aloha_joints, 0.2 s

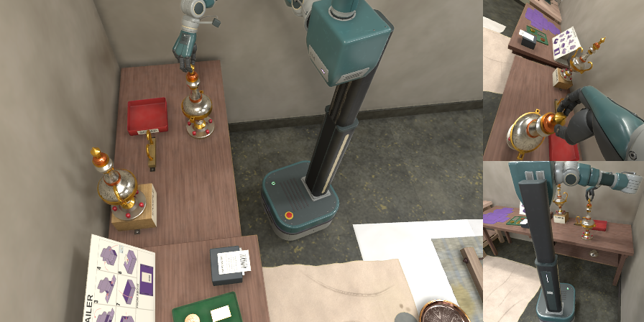R joints 23 78 -27 108 94 -56 -29, 473 -307 1132, 0 0 -100, 69 72 0, 22, tips 14 26 124, 24 63 126, 6 64 125, -9 41 58, -21 41 53. Torso joints 905. Base. Camera 669 760 2165, -19 -48 -86, -93 36 0
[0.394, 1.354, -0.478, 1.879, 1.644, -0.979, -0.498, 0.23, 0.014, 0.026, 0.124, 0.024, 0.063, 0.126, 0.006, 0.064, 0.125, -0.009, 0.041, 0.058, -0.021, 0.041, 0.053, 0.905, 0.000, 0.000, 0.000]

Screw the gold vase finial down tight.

[0.339, 1.432, -0.498, 2.018, 1.330, -0.845, 0.076, 0.08, 0.018, 0.046, 0.118, 0.022, 0.050, 0.122, 0.006, 0.054, 0.122, -0.010, 0.041, 0.057, -0.021, 0.041, 0.052, 0.905, 0.000, 0.000, -0.001]
